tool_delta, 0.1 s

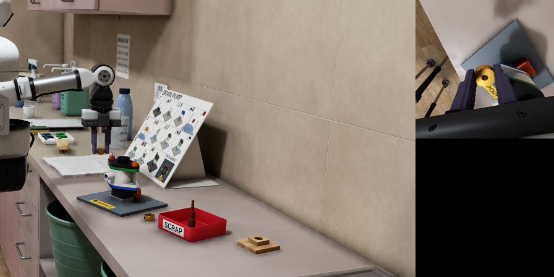R -300 376 1798, 1 100 0, 94 -1 34, 26. Base. Camera 1434, 1 18 98, 100 -6 0

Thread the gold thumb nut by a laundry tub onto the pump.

R475518468500500500474
